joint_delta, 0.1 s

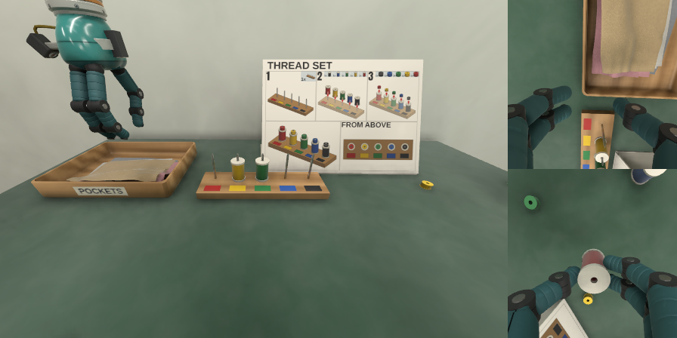R joints 62 78 -54 72 90 -84 -155, 493 -509 114, 1 0 -100, -95 30 -1, 23, tips 0 -20 145, 12 20 146, -12 19 147. L joints 98 68 -91 97 -78 76 49, 488 252 163, 1 -1 -100, 100 4 1, 44, tips 0 31 146, 12 -30 146, -12 -30 147. Torso joints 481. Base. Head 3 32. Camera 198 5 257, 85 5 -53, 5 -100 0

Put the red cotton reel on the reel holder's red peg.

R520490504557492473546485t500509497i500495498m500492498 Lt500500500i500499500m500499500
